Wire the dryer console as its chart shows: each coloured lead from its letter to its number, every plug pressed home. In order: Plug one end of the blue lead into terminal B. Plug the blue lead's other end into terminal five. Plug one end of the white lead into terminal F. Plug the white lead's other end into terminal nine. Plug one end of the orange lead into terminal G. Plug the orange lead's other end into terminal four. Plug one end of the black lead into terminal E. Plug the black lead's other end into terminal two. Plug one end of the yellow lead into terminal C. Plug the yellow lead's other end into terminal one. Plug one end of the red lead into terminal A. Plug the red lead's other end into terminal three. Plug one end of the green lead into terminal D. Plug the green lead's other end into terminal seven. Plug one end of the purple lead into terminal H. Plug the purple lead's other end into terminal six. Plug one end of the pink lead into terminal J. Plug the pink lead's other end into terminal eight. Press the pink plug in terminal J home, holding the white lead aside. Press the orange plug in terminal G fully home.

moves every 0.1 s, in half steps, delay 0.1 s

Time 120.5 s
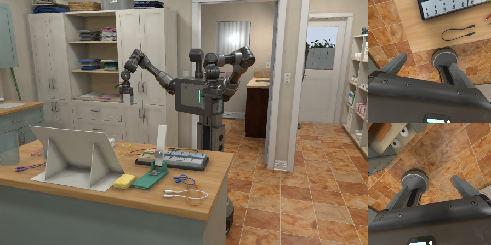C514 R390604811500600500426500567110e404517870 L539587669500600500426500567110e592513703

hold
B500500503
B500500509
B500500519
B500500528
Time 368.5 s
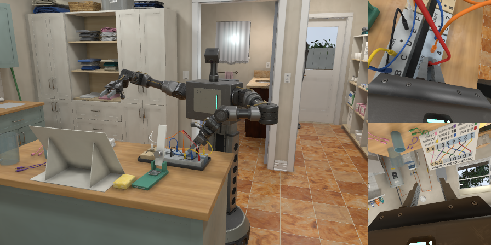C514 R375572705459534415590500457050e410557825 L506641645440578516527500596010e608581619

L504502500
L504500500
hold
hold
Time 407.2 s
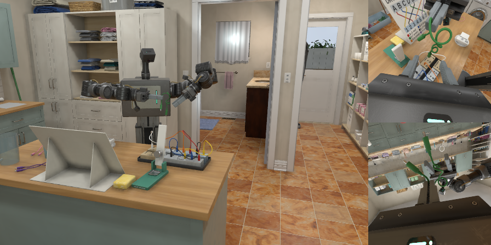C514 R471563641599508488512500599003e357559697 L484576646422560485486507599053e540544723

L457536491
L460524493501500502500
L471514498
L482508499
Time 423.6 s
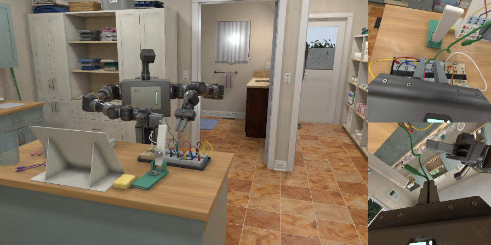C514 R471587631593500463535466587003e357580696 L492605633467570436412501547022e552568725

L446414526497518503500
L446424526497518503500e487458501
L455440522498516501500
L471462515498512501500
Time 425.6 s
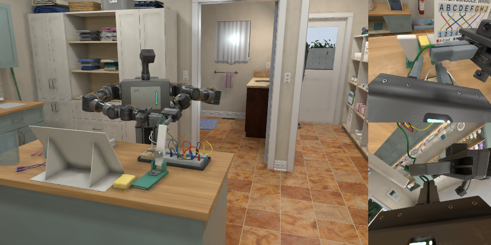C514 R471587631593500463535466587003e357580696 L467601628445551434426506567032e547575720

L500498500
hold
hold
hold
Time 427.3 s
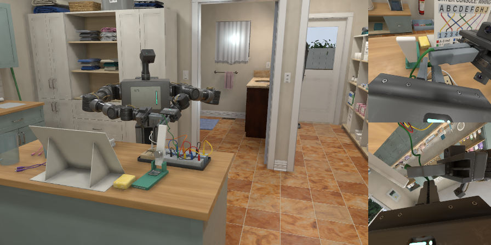C514 R471587631593500463535466587003e357580696 L466600627445551434426506567011e545575719

hold
hold
R500500500500500500515
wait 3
L501498502
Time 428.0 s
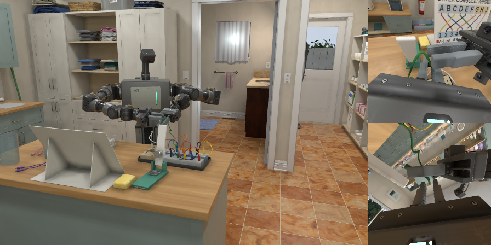C514 R471587631593501463535466587018e357580696 L466601627445551434426506567010e545575719

hold
R496498502
R491498504
R478498510 L499502503
R462496517 L501504508502500499500
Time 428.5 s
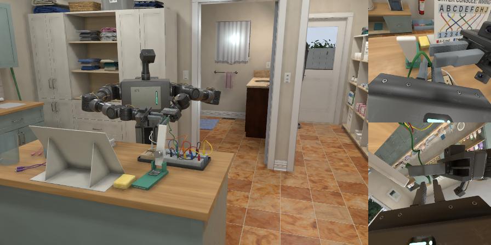C514 R470587631593501463535466587018e356580696 L467600628445551434426506567010e545575720

R440494522504502498500 L505512526507500495500e509486507
R421492524507506497500 L511524550513500490500
R403490518516514493500 L518538575520500487500
R396484506528524490500e406488530 L519548594528500484500e512494508
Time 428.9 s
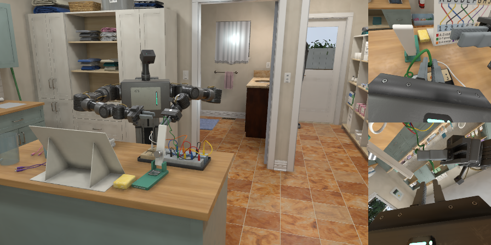C514 R456586635591501459538462585018e343580698 L468605635448557437426505567010e548574721

R389486496538532483500e410486535 L522558601531498480500e516482512
R385484487545540478500 L521562598529498481500e514478511
R381486482547544473500 L516564576525498483500
R378482481547546468500 L504572549519500488500
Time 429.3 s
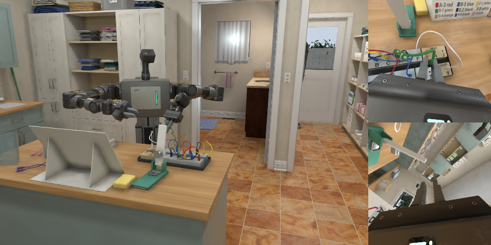C514 R432583634578504438549435558018e324577705 L472616655457575449425502566010e552571724

R378484481543546464500 L492574517512500493500
R378484481540546461500e446486537 L485574496
R379486483539548459500 L485560487
R377482484535550456500 L492546491
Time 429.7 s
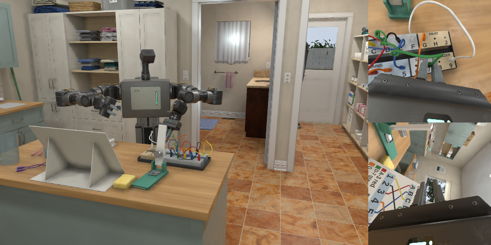C514 R406580630556509417541411518018e310576713 L471631657460580455425500566010e550576722

R378480486530550454500 L497530497
R378484486527550451500 L500516500
R376484486524550450500e478480519 L500506500
R376484486519552448500e484476518
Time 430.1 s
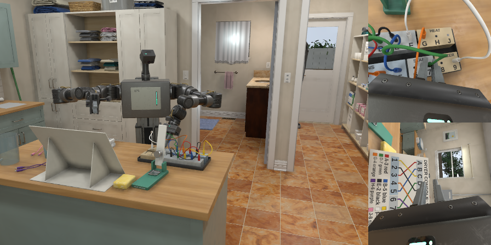C514 R380576627527514405508401488018e302573720 L470637657460580455425500566010e548581721

R376484486514554448500e492482512
R374486487512554447500e497484503
R375484489506554445500e501486497 L500500500
R373484490504556444500e508486492
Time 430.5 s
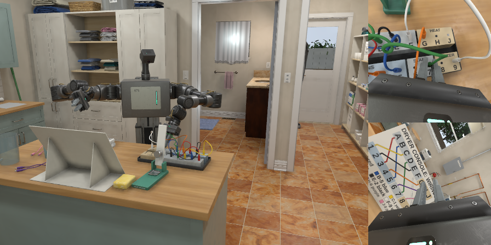C514 R354573624497519402465408483018e299570723 L470637657460580455425500566010e548581722

R374484492499558444500e514488487
R374484492494558446500e515490489
R375484493489558446500e517490484
R377486493486558447500e519492483
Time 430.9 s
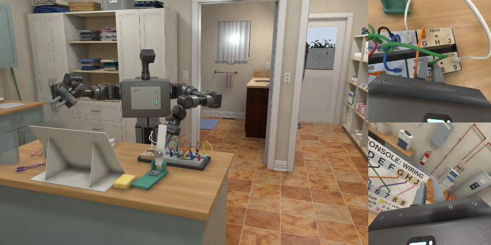C514 R328569623467524409429430507018e300568722 L470637657460580455425500566010e548581721

R378486494482560449500e523490479
R378486494478562451500
R380486496476560454500
R383486497472560456500
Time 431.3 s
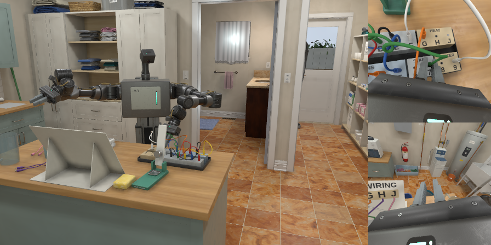C514 R302566622441529425421463548018e303566719 L470637657460580455425500566010e548581721

R393488499471556463500
R408490499471550469500
R435492500478536479500
R462496499488520488500
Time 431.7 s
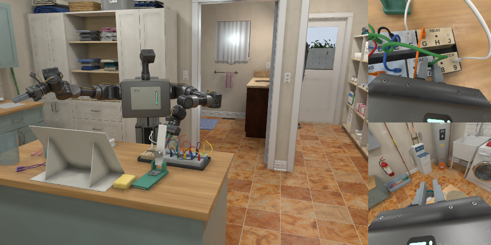C514 R280563621424534444440495579018e308564716 L470637657460580455425500566010e548581721

R484498498496508495500
R497498499497502499500
hold
hold
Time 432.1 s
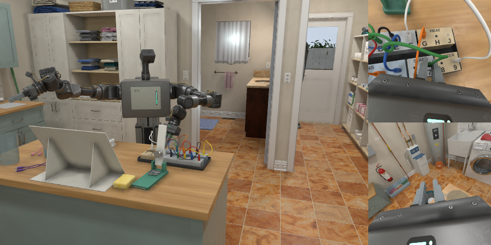C514 R277563621422535448444501583018e309563716 L470637657460580455425500566010e548581721

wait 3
R502502499
hold
R502500499
hold
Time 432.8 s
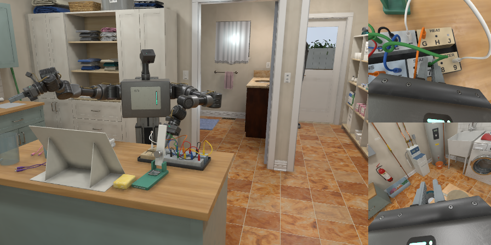C514 R277563621422534448444500583018e309563715 L470637657460580455425500566010e548581721

hold
L499504503
L499510503
L499516503
L501520502
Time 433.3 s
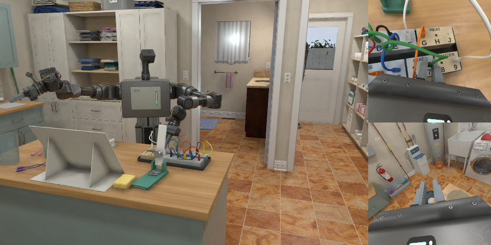C514 R277563621422534448444500583018e309563715 L469638657460580455425500566010e548582722

L501526502
L503530501
L503528501
hold
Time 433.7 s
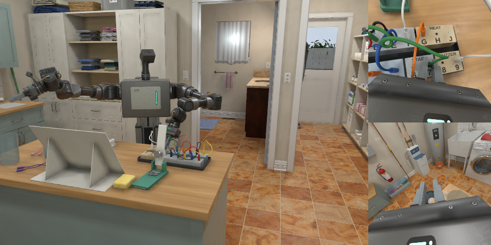C514 R277563621422534447444501583018e309563715 L469641657460579454425501566010e549584722

L503512501
L503504501
L503502501
hold
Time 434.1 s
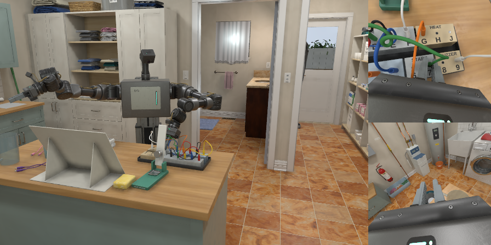C514 R277563621422535448444500583018e309563715 L469641657460580454425500566010e549584722

hold
hold
L503502501501500497511
hold
hold
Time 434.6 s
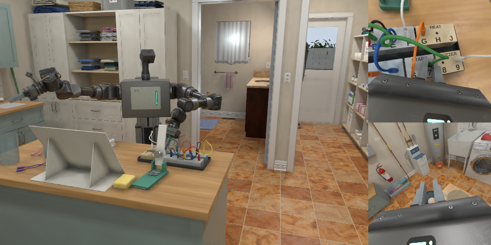C514 R277563621422535448444500583018e309563715 L469641657460580455425500566010e548584722

hold
hold
L498496501
L499490503
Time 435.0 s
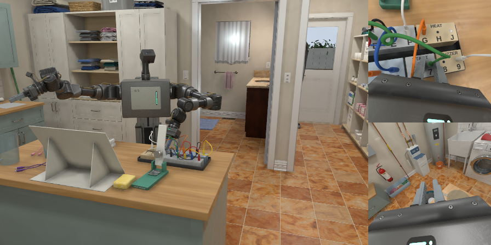C514 R277563621422534448444500583018e309563715 L470642657461580455425501566021e548584722

L502476504e505480502
L507458506e508466503
Re502492499 L513432514
L518412521
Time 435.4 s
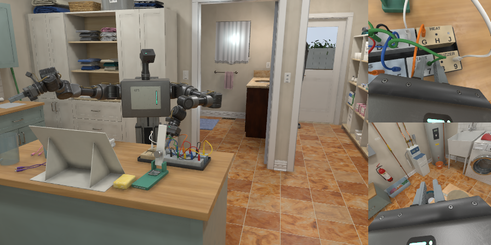C514 R277563621422534448444500583018e309563715 L470637657461580455425501566021e549580722

L519394524
L522388525
L518378521
L511376515e501420517
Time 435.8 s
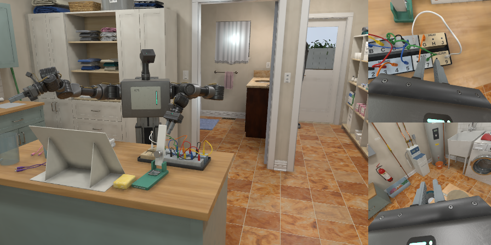C514 R277563621422534448444500583018e309562715 L474616662461580455425501566021e553568725

L506374508e492402521
L501372502e485392526
L496372502e476396526
L489374500499504503500e471408524
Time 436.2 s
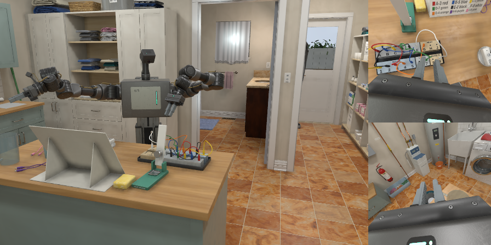C514 R277563621422534448444500583018e309562715 L476590664461580455425501566021e551549730

L471400498497516503500e469436514
L447422493494530507500e466464497
L418456488492546512500e464496477
L398478486489556516500e460516463
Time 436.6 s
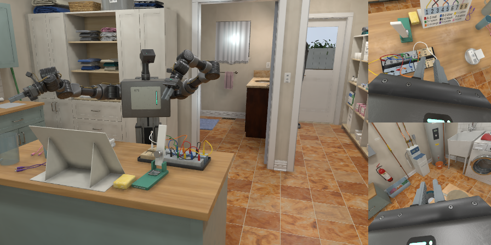C514 R277563621422534448444501583018e309562716 L470568664454578458433500574021e545534732

L397494488490556517500e456524458
L412496493492548517500
L442498497496532511500
L471498499499518507500
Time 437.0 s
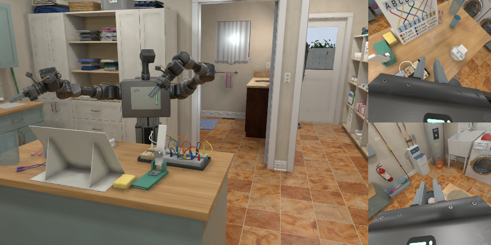C514 R277563621422535448444500583018e309562715 L450565661433570475466500594021e536537724

L492498501
L498500501
hold
hold
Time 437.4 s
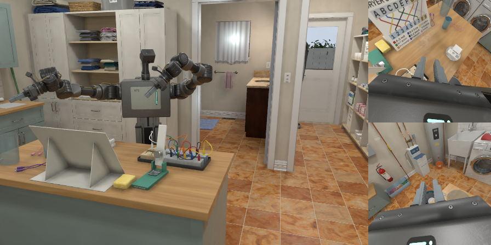C514 R277563621422534448444500583018e309562715 L446565661429567481473499596021e533538722

B500500501
B500500511
B500500528
R508498499 L507500501 B500500543
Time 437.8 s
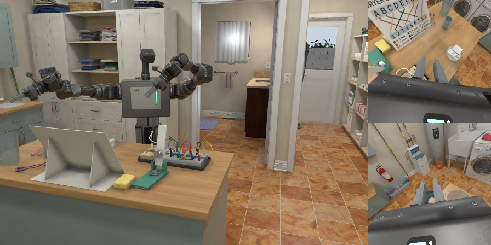C514 R278563619423535447444501583018e310562714 L447565661429568480472499596021e534538723

R512496497 B500500547
L509500500 B500500538
B500500518
R486502504 L489498500
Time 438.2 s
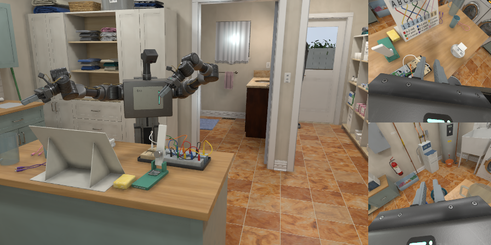C514 R306563602430534438434500575018e324562700 L467565665432567471460499592021e544538737

L485498500499500498500
hold
hold
hold
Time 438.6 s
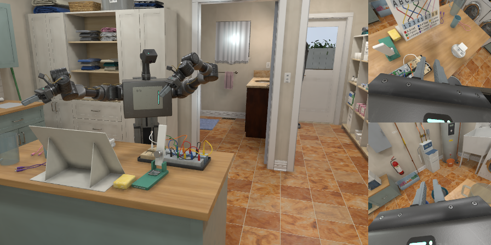C514 R304563602430535437433501575018e324562700 L466565665433568471460500592021e544538738

R505498502
hold
hold
hold
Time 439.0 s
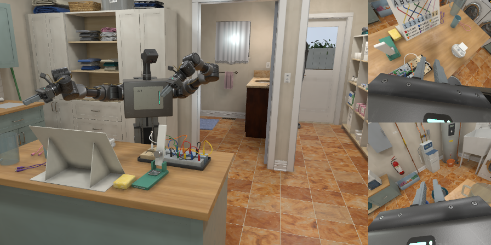C514 R306563602430534437433500574018e324562700 L467565665432567470460500592021e545538738

hold
R503502503498500501532
R503512507499500503500
R502536519496498506500
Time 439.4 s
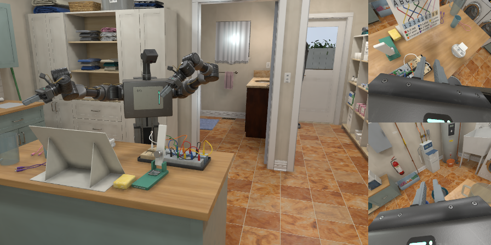C514 R306563602430534437433501574022e323562700 L467565665432567471460500592021e545538738

R506560528491496510500
R508580538488494512500
R510594544488492512500
R508596544492482508500e427554554
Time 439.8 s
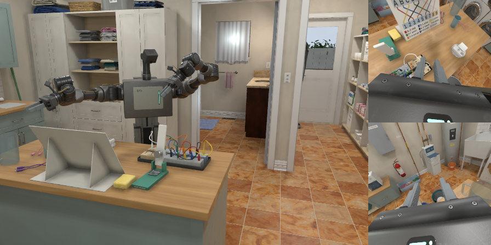C514 R307574607430526434431500573050e315573703 L467565665432567471460500592021e545538738

R506598543501470502500e415524574
R502596540512454493500
R499594538524444485500
R493590534535446480500
